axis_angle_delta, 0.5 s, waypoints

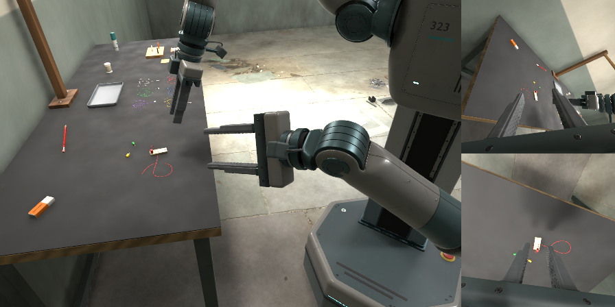R 449 -587 121, 25 -23 -94, 56 83 -5, 36. L 572 -339 178, 10 -94 -32, -33 -33 88, 60. Camera 944 13 544, -62 -51 -60, -61 79 -4

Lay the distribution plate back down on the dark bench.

done
